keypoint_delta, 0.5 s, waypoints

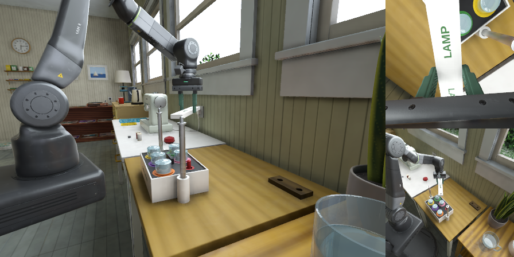R -19 71 774, 0 100 0, -98 0 22, 40. Base. Camera 298, 0 19 98, 100 1 0

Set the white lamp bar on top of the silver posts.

R454456389488500524508500477 B500500500
